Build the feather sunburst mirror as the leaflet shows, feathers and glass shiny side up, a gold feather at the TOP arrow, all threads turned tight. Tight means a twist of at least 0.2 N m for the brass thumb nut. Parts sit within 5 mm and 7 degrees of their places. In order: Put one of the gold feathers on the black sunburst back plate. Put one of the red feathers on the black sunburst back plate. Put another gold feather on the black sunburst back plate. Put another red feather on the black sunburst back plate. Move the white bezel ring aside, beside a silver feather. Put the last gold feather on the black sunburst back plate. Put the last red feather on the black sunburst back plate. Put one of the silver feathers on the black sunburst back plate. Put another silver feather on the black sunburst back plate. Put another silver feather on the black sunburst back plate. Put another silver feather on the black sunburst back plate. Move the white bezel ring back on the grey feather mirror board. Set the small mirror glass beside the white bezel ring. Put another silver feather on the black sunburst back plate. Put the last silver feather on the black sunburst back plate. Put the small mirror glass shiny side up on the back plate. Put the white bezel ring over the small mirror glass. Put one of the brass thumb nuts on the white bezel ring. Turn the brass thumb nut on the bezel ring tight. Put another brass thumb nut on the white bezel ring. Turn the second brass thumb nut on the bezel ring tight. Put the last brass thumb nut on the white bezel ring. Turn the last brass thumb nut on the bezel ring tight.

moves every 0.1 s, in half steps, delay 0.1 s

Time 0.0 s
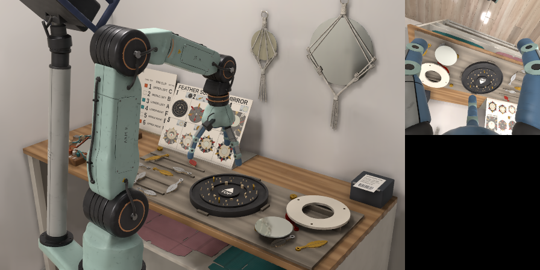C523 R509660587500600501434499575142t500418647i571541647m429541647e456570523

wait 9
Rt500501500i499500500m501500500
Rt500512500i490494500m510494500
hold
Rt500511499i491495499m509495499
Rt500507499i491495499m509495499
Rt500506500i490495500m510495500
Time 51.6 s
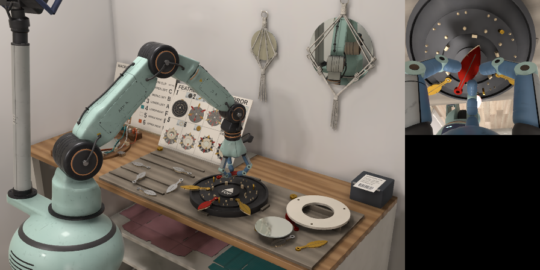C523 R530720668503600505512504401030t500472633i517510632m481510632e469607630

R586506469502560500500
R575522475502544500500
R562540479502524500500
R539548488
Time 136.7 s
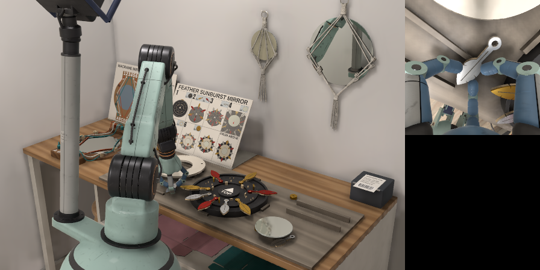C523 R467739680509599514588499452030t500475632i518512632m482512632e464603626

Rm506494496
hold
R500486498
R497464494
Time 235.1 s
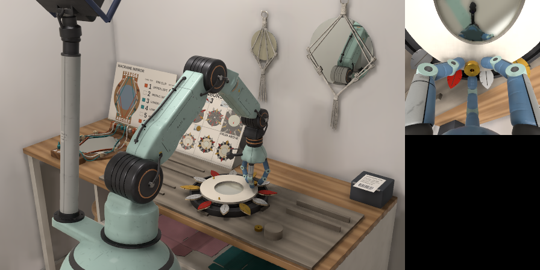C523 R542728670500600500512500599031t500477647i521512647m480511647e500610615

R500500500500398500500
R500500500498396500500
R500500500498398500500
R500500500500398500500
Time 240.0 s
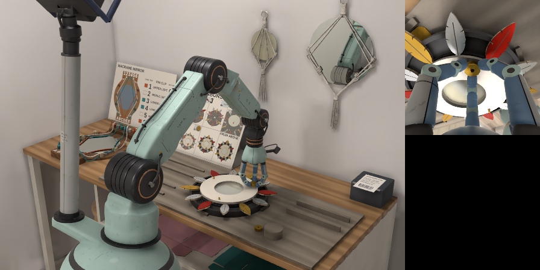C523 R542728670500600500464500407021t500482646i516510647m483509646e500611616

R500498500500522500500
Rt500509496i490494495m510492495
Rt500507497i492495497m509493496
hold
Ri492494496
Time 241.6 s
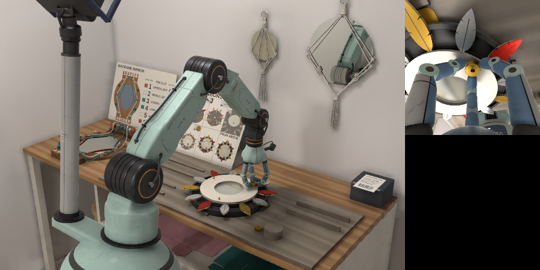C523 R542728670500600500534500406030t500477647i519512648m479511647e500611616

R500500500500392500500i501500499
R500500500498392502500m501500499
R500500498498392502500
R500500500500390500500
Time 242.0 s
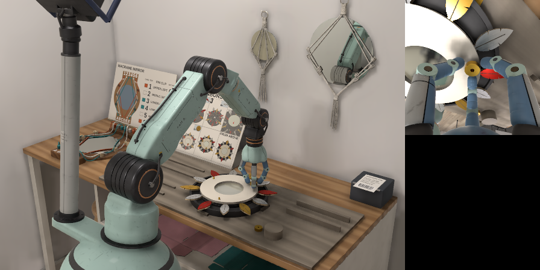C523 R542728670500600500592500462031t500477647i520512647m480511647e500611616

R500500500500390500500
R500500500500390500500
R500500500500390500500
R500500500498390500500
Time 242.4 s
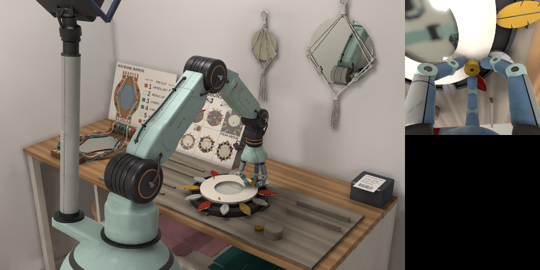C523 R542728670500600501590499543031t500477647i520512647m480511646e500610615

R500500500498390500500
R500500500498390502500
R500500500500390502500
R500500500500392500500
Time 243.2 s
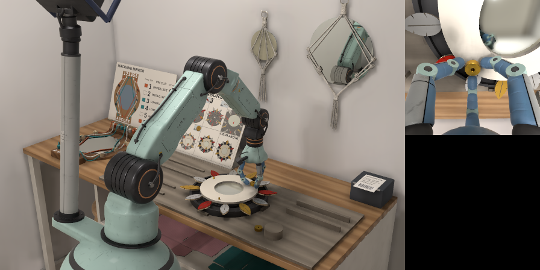C523 R542728670500600500448500585031t500477647i520512647m480511646e500611616

R500500500500390500500
R500500500500390500500
R500500500500390500500
R500500500498392500500
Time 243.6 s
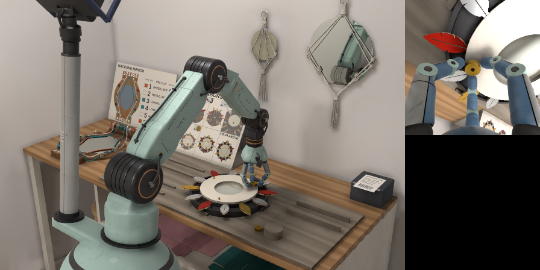C523 R542728670500600500402500518031t500477647i520512647m480511646e500610615

R500500500498392500500
R500500500500392500500
R500500500500398500500
R500500500500436500500
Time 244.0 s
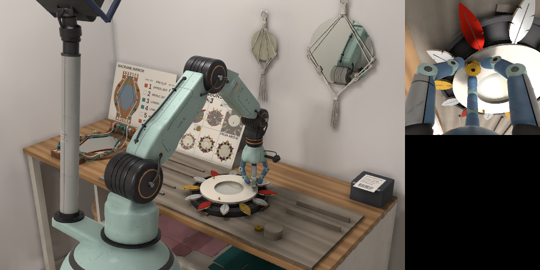C523 R542728670500600500419500441031t500477647i520512647m480511646e500611616

hold
hold
hold
hold
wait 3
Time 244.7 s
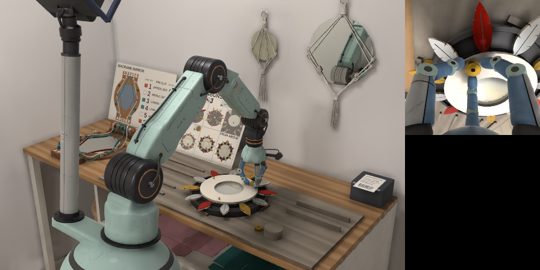C523 R542728670500600500425500434031t500477647i520512647m480511646e500610616

R500502500500502500500t500505500i496497500m504498500
R500502500500508500500
R500500500500518500500t500505500i496497500m504498500
R500498500500532500500t500506500i499500500m504498500
R500500500500562500500t500502499i497499499m501499499
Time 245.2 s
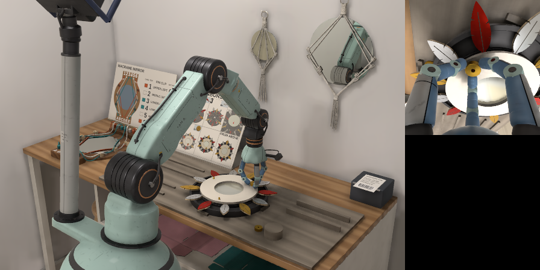C523 R542728670500600500419500442024t500481647i518510647m483510647e500611616

R500500500500592500500t500505498i492497497m506496497
R498500500500604500500t500507496i487494494m509493495
R498500500500608500500t500510495i485493492m512492493
R500500500502608500500i485494493m511492494
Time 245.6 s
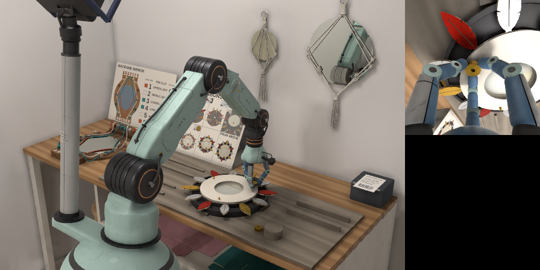C523 R542728670500600500400500507021t500482647i517508647m484510646e500611616

R500498500502606500500m511493494
R500498502500610500500i486496494
R500498502500608500500
R500498502500606500500
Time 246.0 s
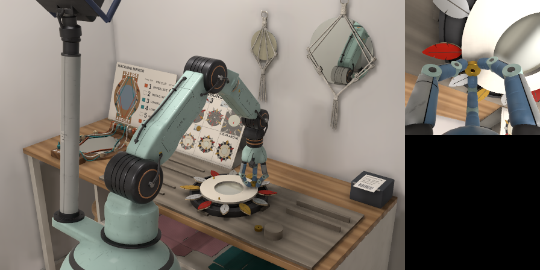C523 R542728670500600500437500578021t500482646i517508646m484509646e500611616

R500498502500608500500
R500498502500608498500
R500498502502608498500
R500498502502608500500
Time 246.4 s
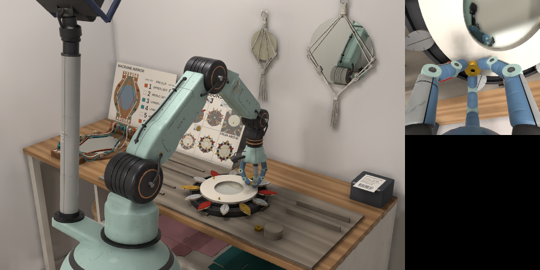C523 R542728670500600499514501599021t500482646i517508646m484509646e500611616

R500498502502608500500
R502498502500606500500
R502498500500608500500
R502498500502606498500
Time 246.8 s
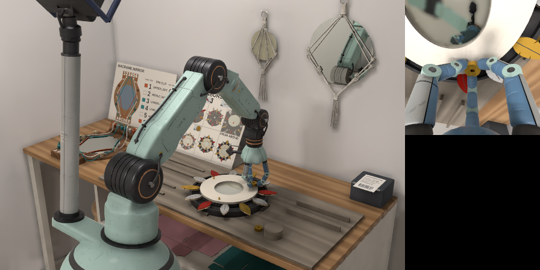C523 R542728670500600500582501557021t500482646i516508646m484509646e500611616

R500498500502608498500
R500498500500608500500
R502498500500608500500
R502498500500608500500
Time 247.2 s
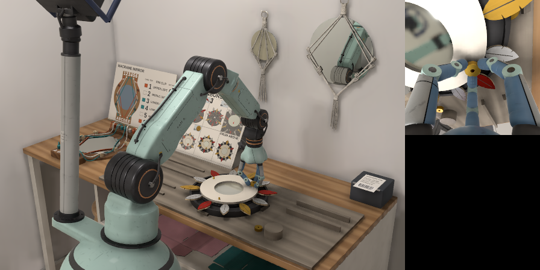C523 R542728670500600500598500478021t500482646i516509646m483509646e500611616

R500498500500608498500
R500498500500608498500
R500498500502608500500
R500498498502608500500
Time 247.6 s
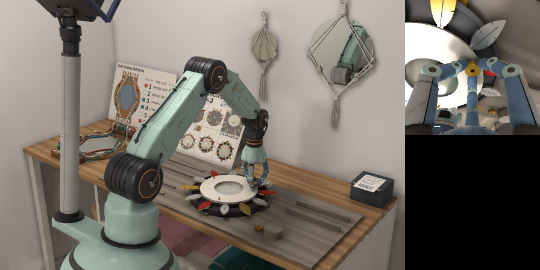C523 R542728670500600500550500414020t500483646i516509646m483509646e500611616

R500498498500606500500
R500498500500606500500
R500498500500602498500
R498498500500564498500
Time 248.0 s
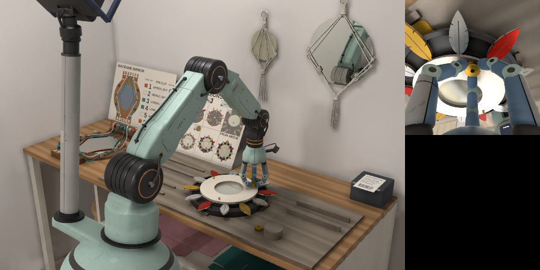C523 R542728670500600500472500404020t500483646i516509646m483509646e500611616

hold
hold
hold
R498498500500494500500t500504498i493498497m506496497
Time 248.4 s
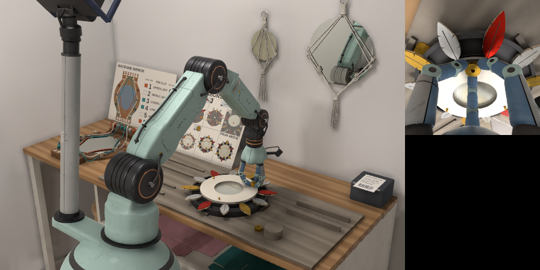C523 R542728670500600500455500411021t500483646i516509646m484509646e500611616

R498498498500482500500t500501500i499500500m501500500
R498498498500446502500t500498500i502501500m498501500
R498498500498408502500t500496500i503502500m497503500
R498498500498392500500
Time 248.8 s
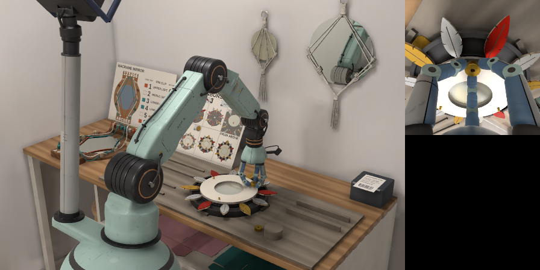C523 R542728670500600500483500402024t500480647i518510647m482510646e500611616

R500500500500390500500m499501500
R502500500500392500500i501500500
R502500498500392500500i501500500
R500500500500390502500t500499500m499500500
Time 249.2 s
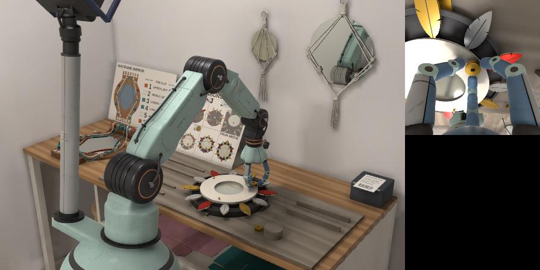C523 R542728670500600500561500421029t500478646i520511647m481511646e500610615

R500500500500390502500
R500500500500390500500
R500500500500392500500
R500500500498392500500
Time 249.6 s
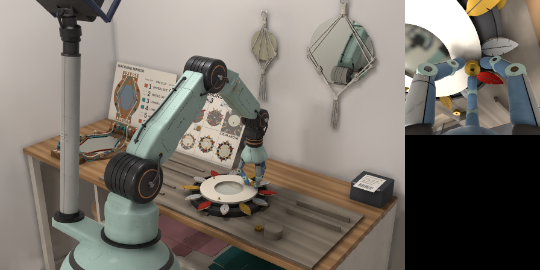C523 R542728670500600500600500493030t500477647i520511647m480511646e500610615

R500500500498390500500
R500500500500388500500
R500500500500390500500
R500500500498392500500
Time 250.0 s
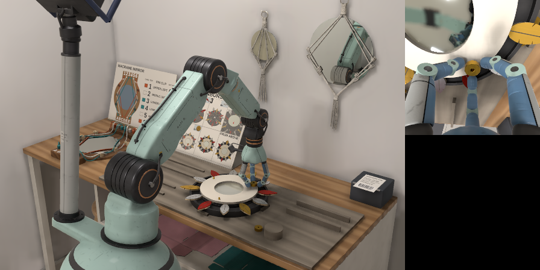C523 R542728670500600500572499569030t500477647i520511647m480511646e500610615

R500500500498388500500
R500500500500388502500
R500500500500392502500
R500500500498392500500
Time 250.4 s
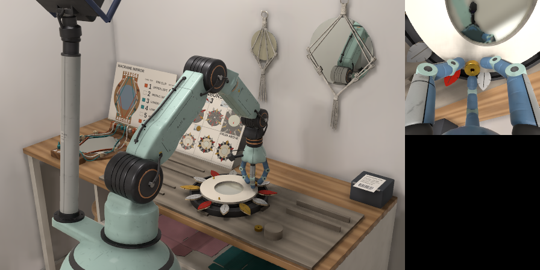C523 R542728670500600500496500600030t500477647i520511647m480511646e500610615

R500500500498390500500
R500500500500390500500
R500500500500390500500
R500500500500390500500
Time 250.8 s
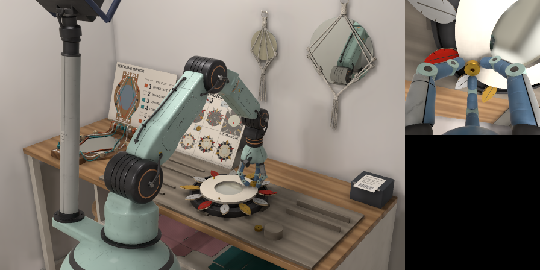C523 R542728670500600500423500564030t500477647i520511647m480511646e500611616

R500500500500390500500
R500500500500392500500
R500500500500390500500
R500500500498390500500
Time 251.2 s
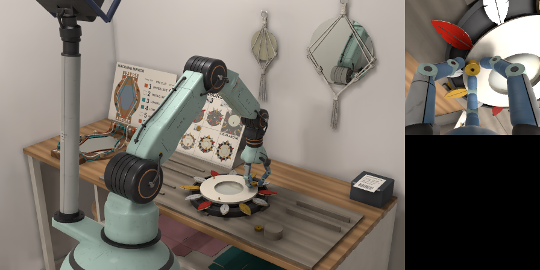C523 R542728670500600500401500486030t500477647i520511647m480511646e500610615

R500500500498400500500
R500500500500436500500
hold
hold
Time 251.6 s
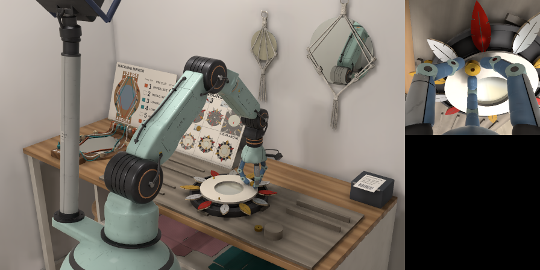C523 R542728670500600500426500433030t500477647i520511647m480511646e500610616

hold
R500500500500504500500t500505500i495498500m504498500
R500500500500508500500
R500500500500518500500t500505500i495497500
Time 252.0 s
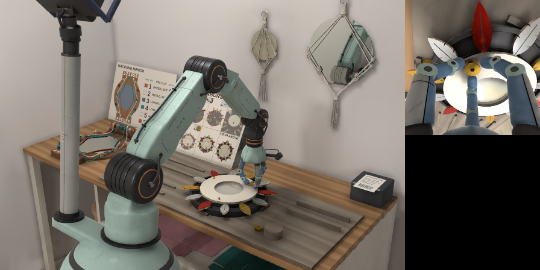C523 R542728670500600500424500435027t500479647i519511647m481511646e500610615

R500500500500532500500t500499500i495497500m504498500
R500500500500562500500t500501499i498499499m501500500
R498502500500592500500t500505498i493497497m505497498
R498502500500606500500t500509497i489495494m509494495
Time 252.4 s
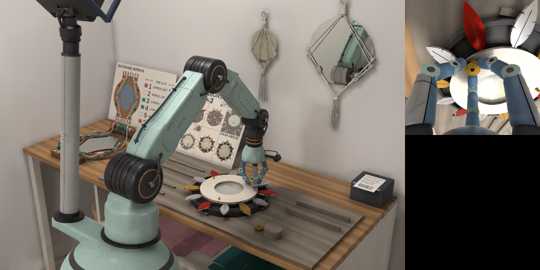C523 R542728670500600500406500466023t500480647i517508647m483510647e500611616

R500500500500608500500t500511496i486494493m512492494
R500500502502608500500
R500500502502608498500m511492494
R500500500500608500500i486495493
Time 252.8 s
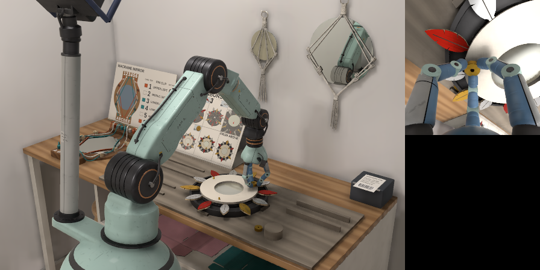C523 R542728670500600500411500546020t500482646i517507647m485510646e500610615

R500500502500608500500
R500500502500610500500
R500500500500608500500
R500500500500606500500
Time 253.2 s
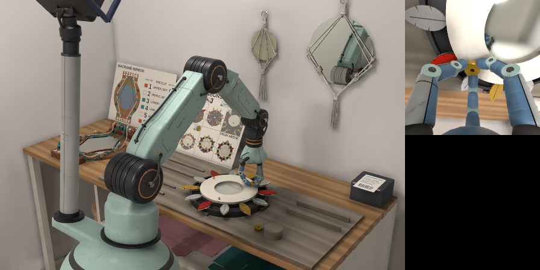C523 R541728670500600500473500596020t500482646i516507646m484510646e500611616

R500500500502608500500
R500498500502610498500i486496494
R500498500500608500500
R500500500500606500500
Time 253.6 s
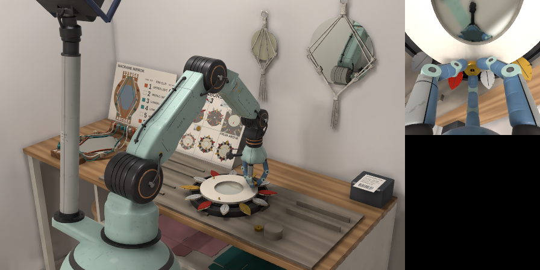C523 R541728670500600500553500585020t500482646i516507646m484510646e500611616

R502500500500608500500
R502498500502610500500
R500498500502608498500
R500500498500608498500
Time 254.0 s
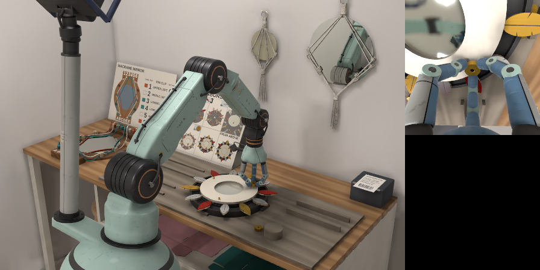C523 R542728670500600500598500519020t500482646i516508647m484510646e500611616

R500500498500608500500
R500498498500608500500
R500498498500606500500
R500500498500608500500
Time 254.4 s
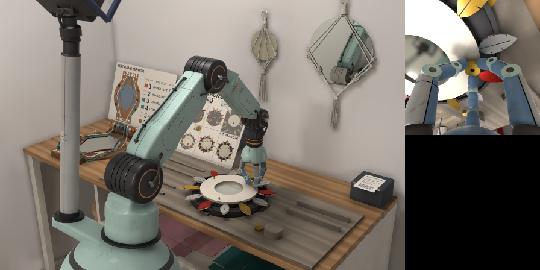C523 R542728670500600500581500441020t500482646i516508647m484510646e500611616

R500498498502610500500
R498498498500608498500
R498498498500608498500
R498498500500608500500
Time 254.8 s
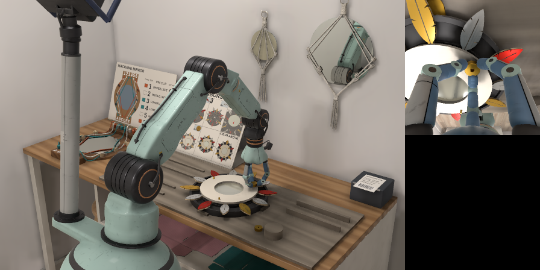C523 R542728670500600500512500401020t500482646i516508647m484510646e500611616

R498498500500600500500
R498498500500562500500
Ri486497494m512493494
R498498500500504500500
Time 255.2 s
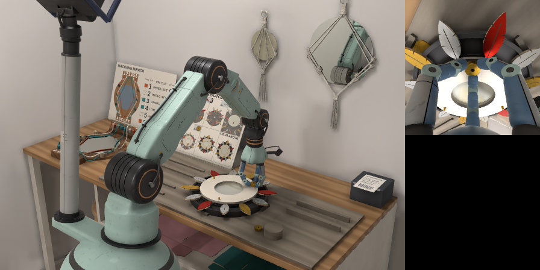C523 R542728670500600500455500411020t500482646i516508647m484510646e500611616

R498498500500500500500
Rt500507497i489497496m509494496
R498500500500492500500t500502499i496499499m503498499
R496500501500482500500t500499500i501500500m499500500
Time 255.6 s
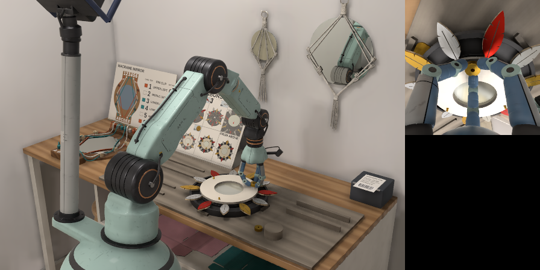C523 R542728670500600500455500411021t500482646i516508647m484511646e500611616

R496502501500448500500t500497500i503501500m497502500
R498502500500412500500t500496500i503502500m496502500
R498500500500398500500
R500500500498396500500m499501500
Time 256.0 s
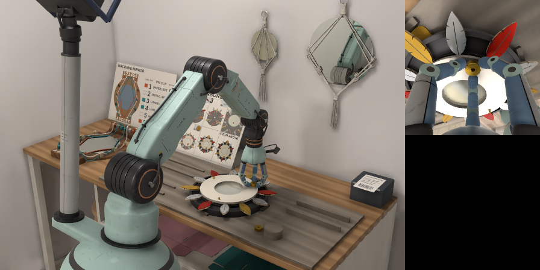C523 R541728670500600500501500400028t500478647i519510647m481512647e500610616

R500500500498394500500
R500500500500396502500i501500499
R500500500500398502500i501501499m500499500
R502500498500396500500
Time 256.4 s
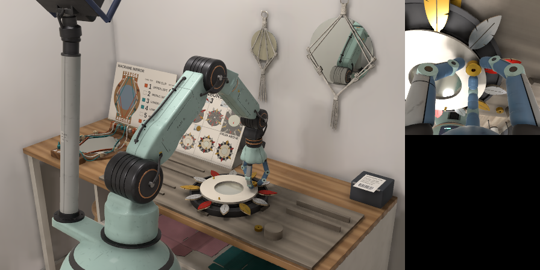C523 R541728670500600500572500431030t500477647i520510647m481513647e500611616

R500500500500394500500t500499500i500501500m499499500
R500500500500396500500
R500500500498396500500
R500500500498394500500
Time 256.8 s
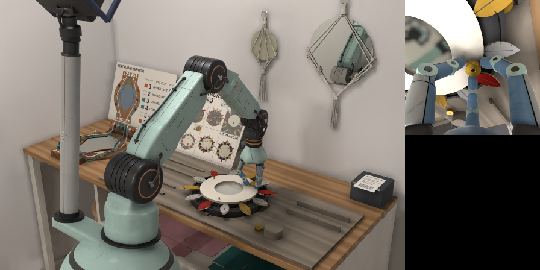C523 R541728670500600500600500503031t500477647i521511647m480512647e500611616

R500500500500396502500
R500500500500396502500
R500500500500394500500
R500500500500396500500
